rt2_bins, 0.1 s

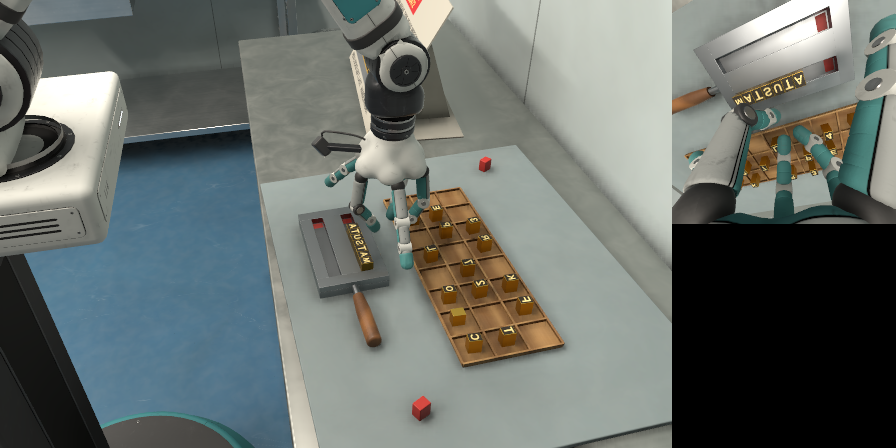R 530 18 74, -4 -1 -100, 95 31 -4, 24, tips 0 -20 147, 112 -36 130, 11 16 146, -12 17 147, -110 -36 132. Base. Camera 345 -717 656, 11 78 -61, 98 -17 -4

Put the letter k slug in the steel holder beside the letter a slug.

0 145 114 128 128 128 126 216 128 128 128 128 128 128 128 128 128 128 128 128 128 128 128 128 128 128
